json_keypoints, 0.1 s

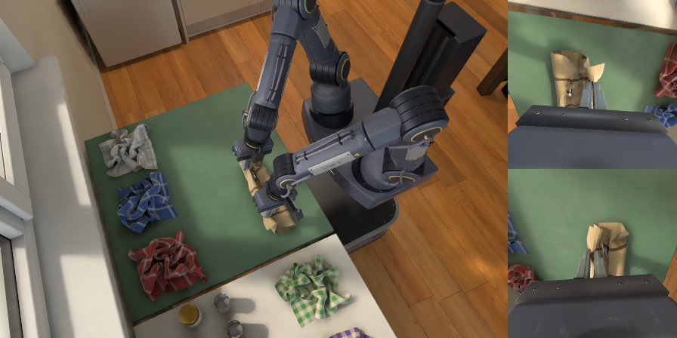R 456 -28 874, 25 -1 -97, -97 3 -25, 7. L 471 143 874, 24 -1 -97, 97 -3 24, 2. Base. Camera 651 490 1867, -19 -44 -88, -90 44 -3
{"right": {"points": [425.9, -26.7, 990.2, 468.9, -28.2, 877.3, 442.4, -27.3, 870.5]}, "left": {"points": [442.0, 143.5, 990.6, 481.7, 142.2, 876.8, 460.1, 142.9, 871.5]}, "base": [0.0, 0.0, 0.000]}

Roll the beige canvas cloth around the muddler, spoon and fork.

{"right": {"points": [396.7, -25.5, 986.9, 449.6, -27.3, 878.4, 425.1, -26.5, 869.6]}, "left": {"points": [411.8, 144.8, 987.4, 461.1, 143.1, 877.5, 442.2, 143.7, 870.8]}}
